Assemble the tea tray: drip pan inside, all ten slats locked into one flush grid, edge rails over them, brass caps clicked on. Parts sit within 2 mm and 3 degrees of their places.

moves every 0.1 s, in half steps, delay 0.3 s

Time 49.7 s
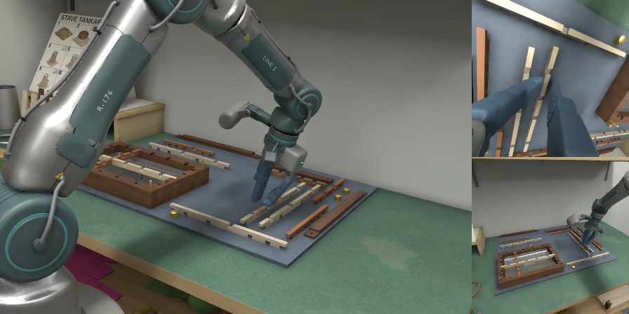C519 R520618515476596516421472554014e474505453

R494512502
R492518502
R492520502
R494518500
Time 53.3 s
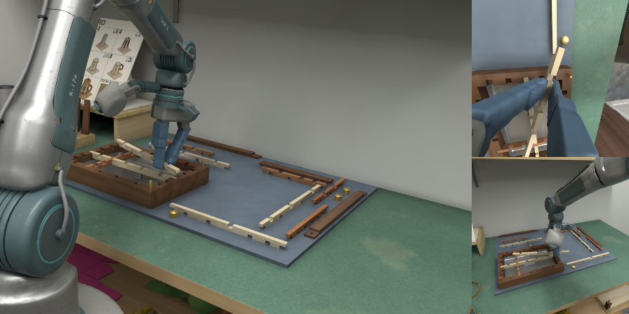C519 R461607531488598485426482436009e444498459

R485528500495492506500
R499518498
R501504498
hold
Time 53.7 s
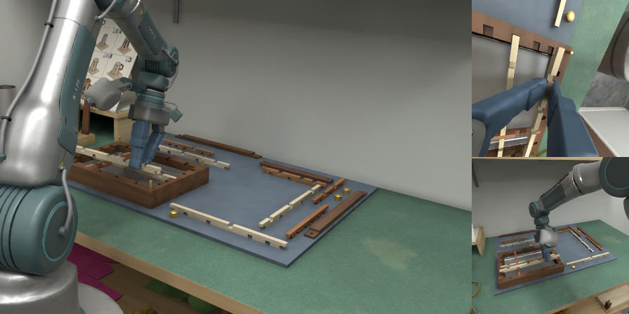C519 R449610534484594470447466422009e441504470

hold
hold
hold
R503498495
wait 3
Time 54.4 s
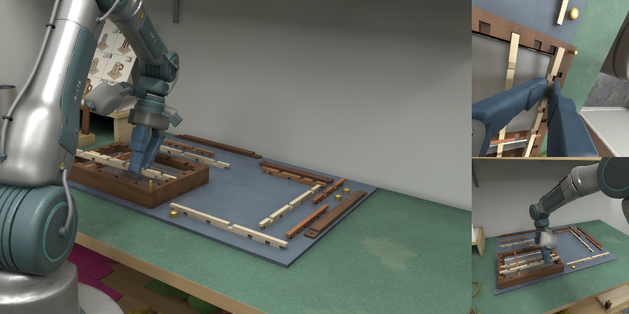C519 R449612534483594471447466422009e442505472

hold
R501500496
R501502496499500498500
hold
R501500498
R501502498
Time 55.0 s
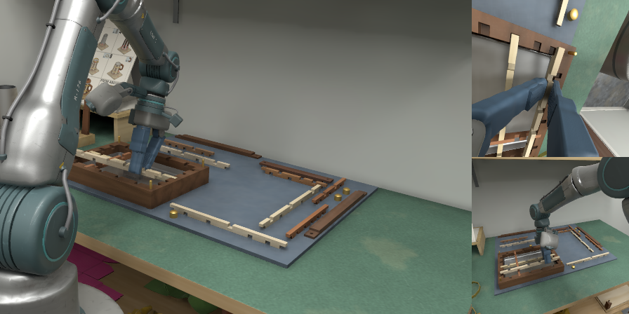C519 R449612533483594471447466422009e442505471

R501504498
R499504498
R499506498
R499506496
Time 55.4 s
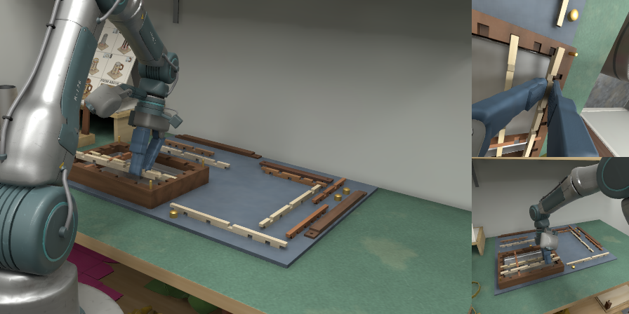C519 R450613533484594470447466423009e442505472

R501506498
R500504500
R498502501
R498502501
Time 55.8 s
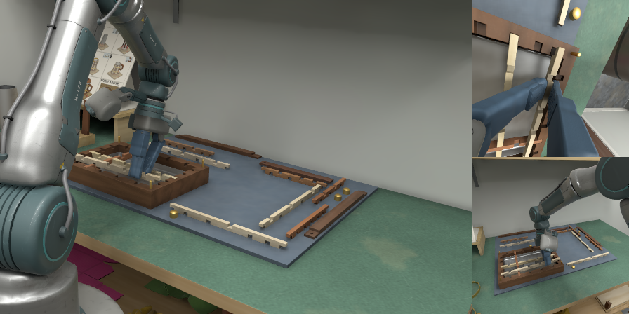C519 R449615533484594470447466423009e442505473

hold
hold
hold
hold
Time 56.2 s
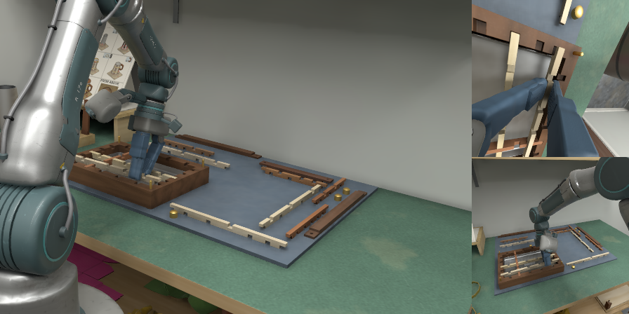C519 R449616534484594470447466422009e442506473

R501498498500500500510
R501498498500500500505
hold
hold
hold
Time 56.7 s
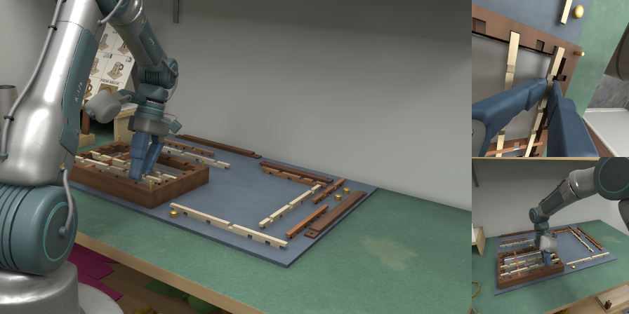C519 R449616534484594470447466423015e442506473

R498498494
hold
hold
hold
R504484499500504500500
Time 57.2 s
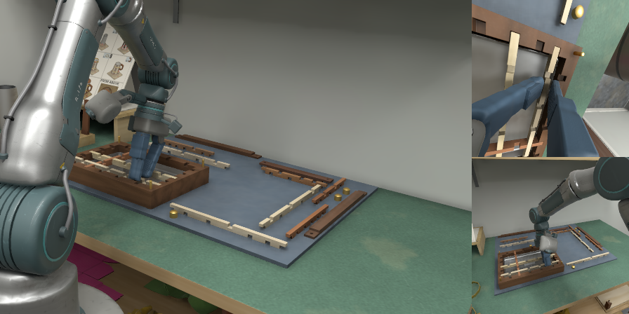C519 R449616533484594470447466423014e442506473

R511472501501510498500
R532474510503526489500
R554484516503544482500
R572492525504558478500
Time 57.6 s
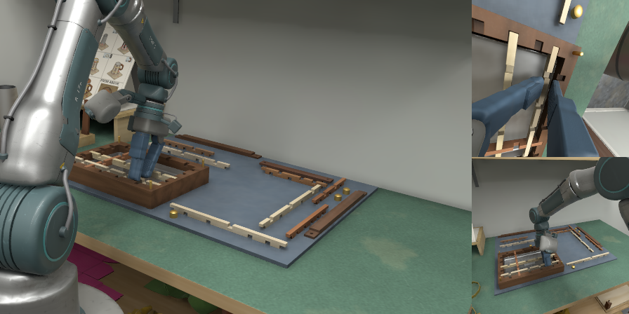C519 R449616533484594470446466423014e442506473

R581496527505566476500
R581498529507568475500
R581498529510568476500
R581498529511570480500
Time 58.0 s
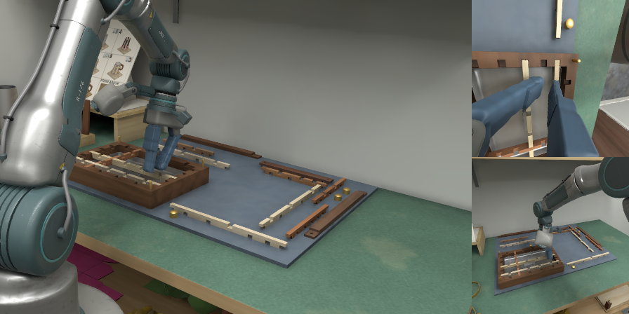C519 R459612537487596476423475442014e445505471

R583498528512570482500
R583498528512570484500
R581498529514570483500
R581498529516570485500
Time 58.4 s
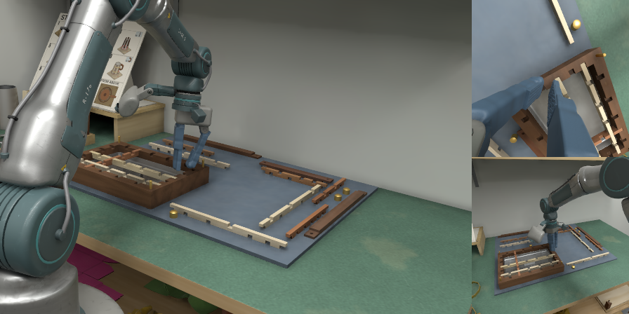C519 R476612544493599486401491487014e450507472

R581498529518570489500
R583496528518572491500
R584496530519572493500
R582498531519570494500
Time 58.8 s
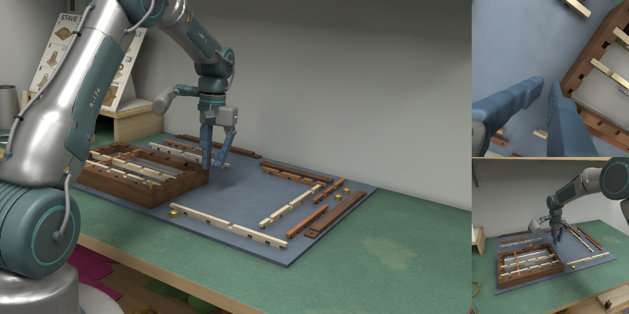C519 R494612550499600496408501538014e456509473

R581496529522570496500
R581496529522570496500
R579496529522570498500
R580498531523568502500
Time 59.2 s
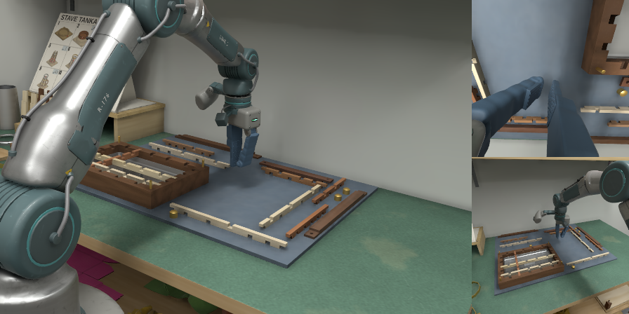C519 R511612557505600507439497580014e463513475

R582496531526568503500
R581496529526568505500
R579498529528568504500
R575506528527562507500
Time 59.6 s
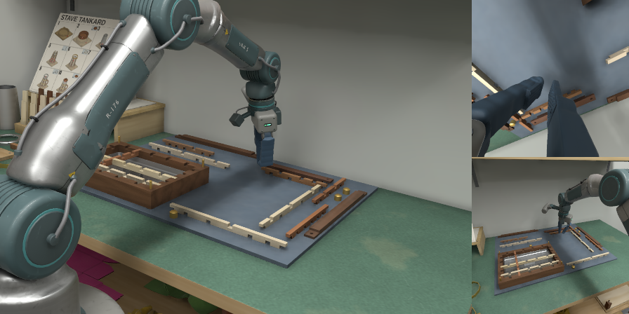C519 R528612563512598517487484598014e470518477

R564514525525554507500
R544522516518538505500
R524526510511520501500
R509516504504508499500
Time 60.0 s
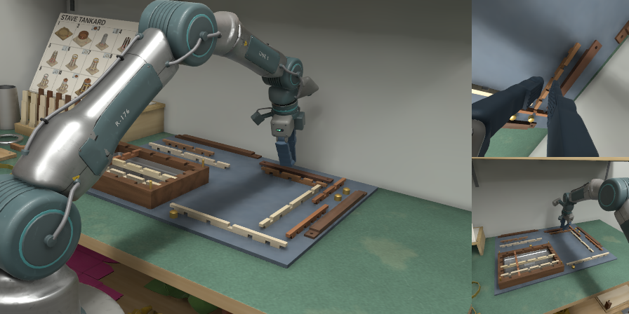C519 R545613569518594528535467588014e477525479

hold
hold
hold
R498498499
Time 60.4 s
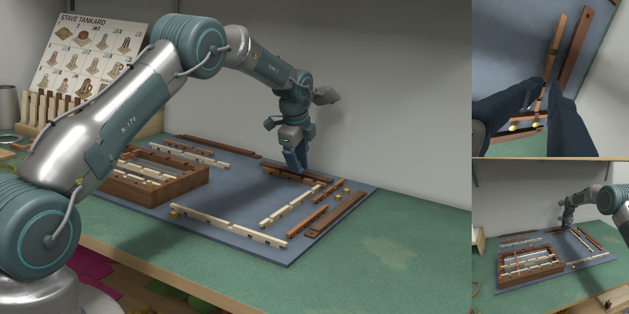C519 R552618572521592532552462576014e481530480

hold
R496498499
R496498499
R496498499
hold
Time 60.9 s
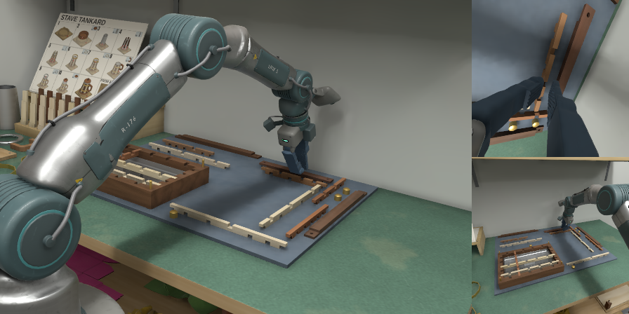C519 R552618572521592532552462577014e481530480

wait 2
R501504502
R501512504
R502518506
R504516507
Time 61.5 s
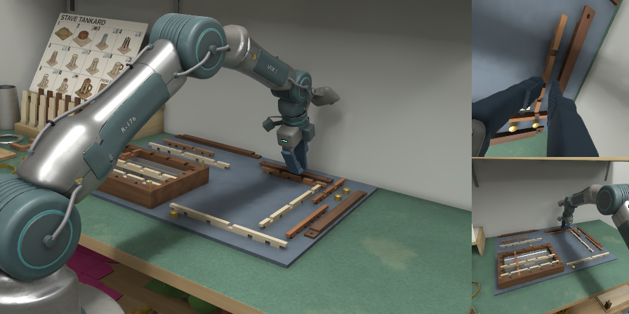C519 R552618572521592532552462577014e481530480

R501516504
R500518500
R498514499
R498512499
